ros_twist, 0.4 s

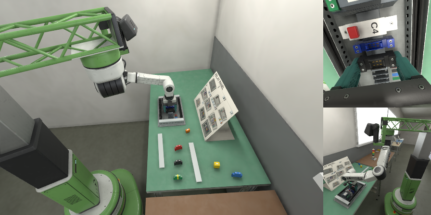R 682 208 32, 0 0 -100, 93 -37 0, 73. Base. Camera 336 -599 877, 24 69 -68, 91 -40 -9

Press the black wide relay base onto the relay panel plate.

twist: {linear: {x: 0.000, y: 0.000, z: -0.017}, angular: {x: -0.01, y: 0.01, z: 0.00}}
gripper: {position: 0.063}
cmd_vel: {linear: {x: 0.000, y: 0.000}, angular: {z: 0.000}}
